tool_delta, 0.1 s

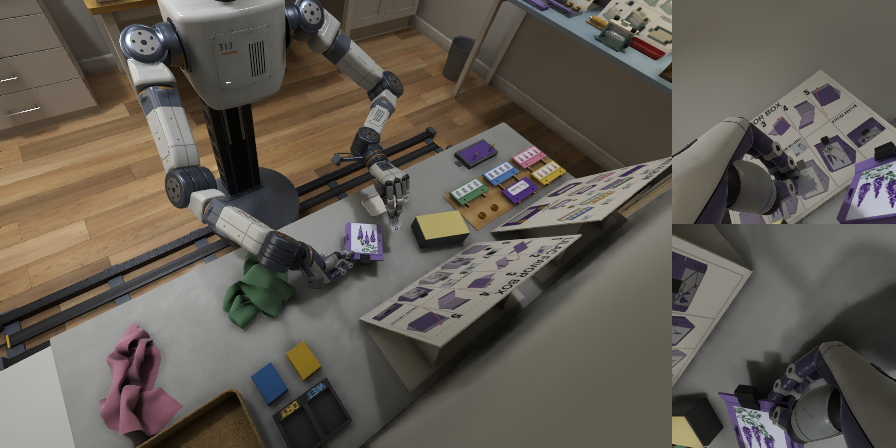R 117 754 400, 81 17 56, 2 94 -33, 0, tips 15 38 124, 23 51 125, 6 52 125, -10 43 56, -22 42 51. L 225 688 506, 32 61 -73, -23 79 57, 0, tips 15 -40 124, 24 -51 126, 7 -51 125, -10 -42 56, -22 -42 51. Base. Camera 802, 9 83 55, 99 -11 0

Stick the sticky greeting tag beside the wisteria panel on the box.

R500500500t502512496i498493497m499496498r500500500l501500500 L548498507495493496500t501489496i498506498m499505497r500500500l501500500
